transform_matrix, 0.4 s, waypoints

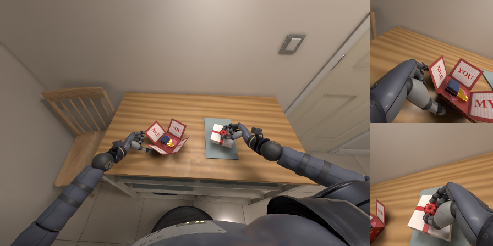R 457 -281 80, 41 70 -58, 87 -50 0, 18, tips 15 24 124, 15 70 125, 7 44 69, -10 41 61, -22 40 55. L 507 96 40, 10 -81 -57, -99 -12 0, 72, tips 15 12 123, 15 -106 124, 6 -44 74, -10 -40 66, -21 -39 60. Base. Head -12 52. Camera 124 -16 636, 61 -12 -78, -20 -98 0
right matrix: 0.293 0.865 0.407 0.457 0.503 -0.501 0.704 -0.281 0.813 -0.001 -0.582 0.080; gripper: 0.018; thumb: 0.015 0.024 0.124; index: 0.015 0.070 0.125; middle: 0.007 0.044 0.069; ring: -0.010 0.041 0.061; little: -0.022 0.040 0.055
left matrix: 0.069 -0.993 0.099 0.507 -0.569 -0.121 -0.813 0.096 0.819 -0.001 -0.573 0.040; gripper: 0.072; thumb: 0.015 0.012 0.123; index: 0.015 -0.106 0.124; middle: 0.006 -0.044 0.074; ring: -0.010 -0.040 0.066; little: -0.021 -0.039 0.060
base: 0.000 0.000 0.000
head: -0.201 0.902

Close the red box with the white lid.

right matrix: 0.348 0.812 0.469 0.478 0.335 -0.575 0.746 -0.210 0.875 -0.103 -0.472 0.149; gripper: 0.003; thumb: 0.015 0.027 0.124; index: 0.015 0.067 0.125; little: -0.021 0.040 0.055
left matrix: 0.069 -0.993 0.100 0.507 -0.569 -0.121 -0.813 0.096 0.820 -0.001 -0.573 0.040; thumb: 0.015 0.011 0.123; ring: -0.010 -0.040 0.067; little: -0.021 -0.039 0.059
